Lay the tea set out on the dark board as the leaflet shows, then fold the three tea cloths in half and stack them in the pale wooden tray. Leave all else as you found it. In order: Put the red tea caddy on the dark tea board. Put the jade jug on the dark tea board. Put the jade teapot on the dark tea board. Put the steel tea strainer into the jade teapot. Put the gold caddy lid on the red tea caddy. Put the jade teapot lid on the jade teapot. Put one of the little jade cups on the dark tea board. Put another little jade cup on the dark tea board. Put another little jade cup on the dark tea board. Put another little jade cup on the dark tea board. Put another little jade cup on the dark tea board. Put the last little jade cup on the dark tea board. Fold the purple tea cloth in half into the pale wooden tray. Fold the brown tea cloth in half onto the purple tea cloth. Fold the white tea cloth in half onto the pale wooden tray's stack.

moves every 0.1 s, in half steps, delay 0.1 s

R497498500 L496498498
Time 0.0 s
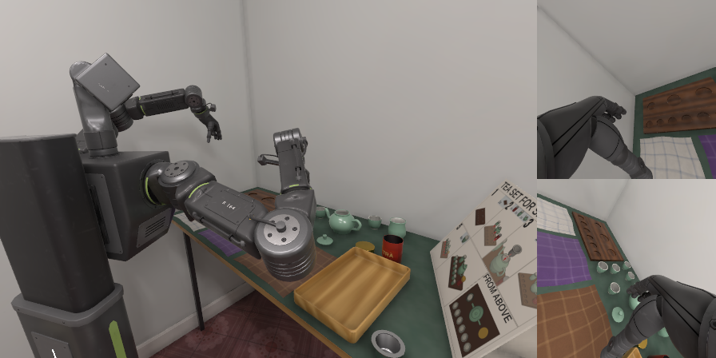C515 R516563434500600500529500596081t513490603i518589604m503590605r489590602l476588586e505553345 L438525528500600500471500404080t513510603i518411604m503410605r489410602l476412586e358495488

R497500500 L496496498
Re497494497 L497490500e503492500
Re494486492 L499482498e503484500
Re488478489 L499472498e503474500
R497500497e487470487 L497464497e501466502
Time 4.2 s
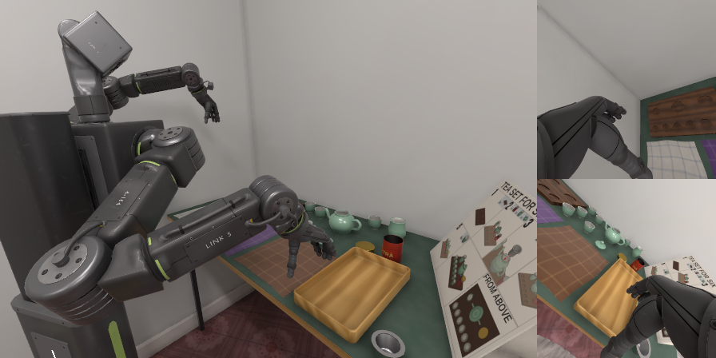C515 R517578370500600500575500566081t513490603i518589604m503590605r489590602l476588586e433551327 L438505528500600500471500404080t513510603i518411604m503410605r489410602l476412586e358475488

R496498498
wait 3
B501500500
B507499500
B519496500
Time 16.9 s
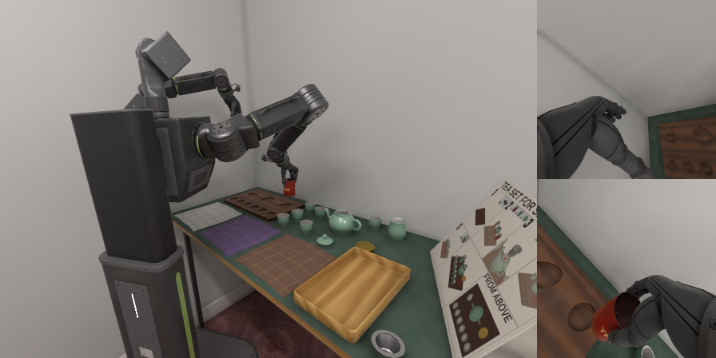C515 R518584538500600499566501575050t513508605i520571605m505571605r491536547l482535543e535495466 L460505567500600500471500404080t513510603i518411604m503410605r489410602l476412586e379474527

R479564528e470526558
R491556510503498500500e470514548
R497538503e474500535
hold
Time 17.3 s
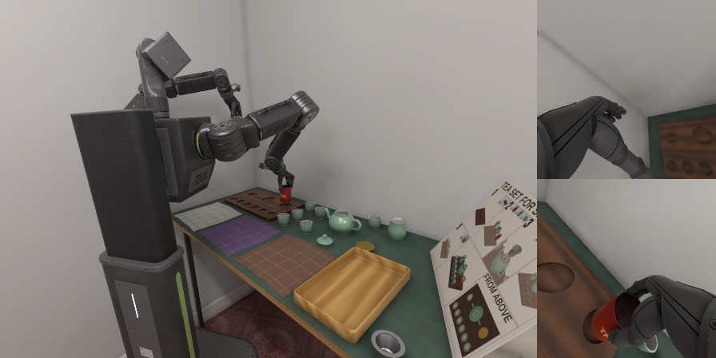C515 R515594543500600499565500576050t513508605i520571605m505571605r491536547l482535543e529499477 L460505567500600500470500404080t513510603i518411604m503410605r489410602l476412586e379474527

hold
hold
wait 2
R496502498
R494506499e489502515
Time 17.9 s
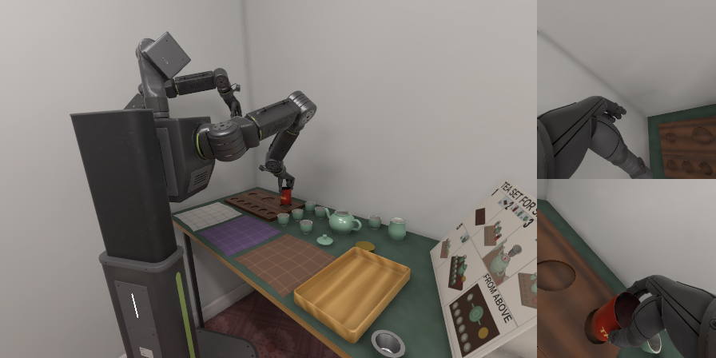C515 R515596543500600500565500576050t513508605i520571605m505571605r491536547l482535543e527498480 L460505567500600500470500404080t513510603i518411604m503410605r489410602l476412586e379474527

R493510498e484498518
R495510497e486494514
Re489500512
R499502496
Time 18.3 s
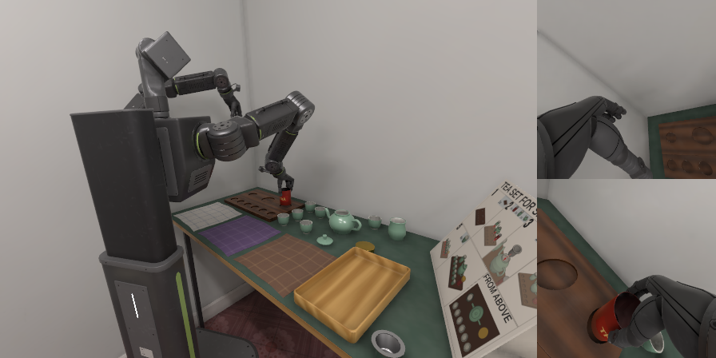C515 R514598543500600500565500576050t513508605i520571605m505571605r491536547l482535543e525498482 L460505567500600500470500404080t513510603i518411604m503410605r489410602l476412586e379474527

hold
hold
hold
hold
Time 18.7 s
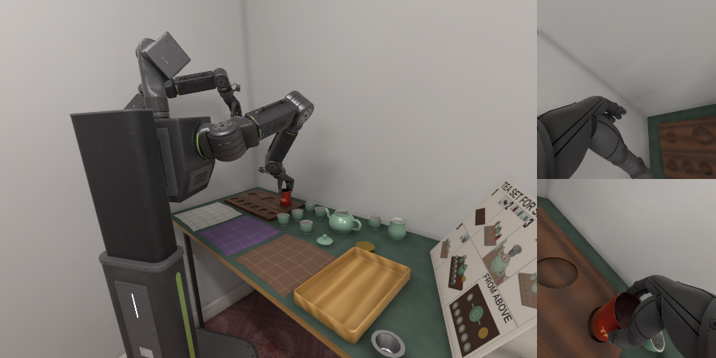C515 R514598543500600500565500576050t513508605i520571605m505571605r491536547l482535543e525498482 L460505567500600500470500404080t513510603i518411604m503410605r489410602l476412586e379474527

R499500498
L497500497
R499502498 L497502497
R499504498e497506503 L497506497e503510500
R497506500 L496508498
R497508500 L497508500
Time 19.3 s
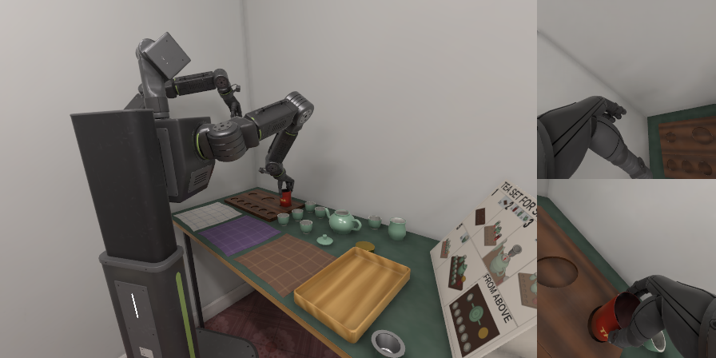C515 R514599543500600500565500576050t513508605i520571605m505571605r491536547l482535543e525498482 L460506567500600500470500404080t513510603i518411604m503410605r489410602l476412586e379475527

R497508497e498512501 L497508500e504514502
R497510497 L496510498e504516502
R497510497 L497510497e503516500
R499508498 L497508497e503514500
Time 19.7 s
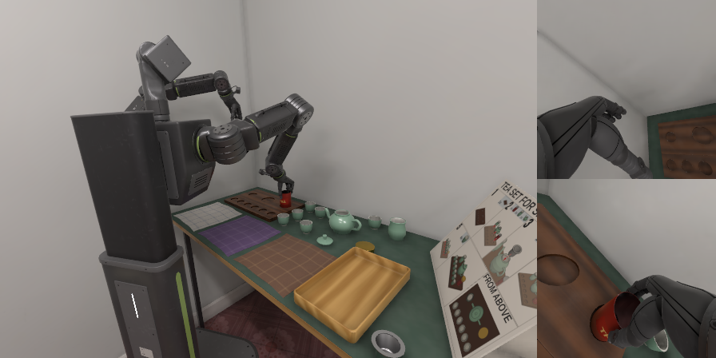C515 R514601543500600500565500576050t513508605i520571605m505571605r491536547l482535543e525500482 L460508567500600500470500404080t513510603i518411604m503410605r489410602l476412586e379477527

R499508498 L497508497e503512500
R499506498 L496508498e501512502
R499506498 L496508498
hold
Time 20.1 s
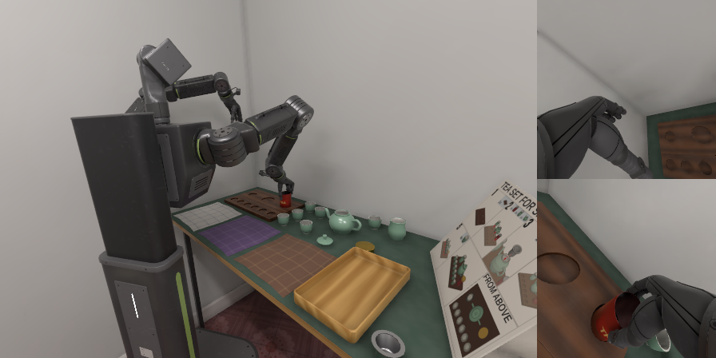C515 R514602543500600500565500576050t513508605i520571605m505571605r491536547l482535543e525502482 L459509567500600500470500404080t513510603i518411604m503410605r489410602l476412586e379478527

R499498498 L499496498
hold
hold
hold
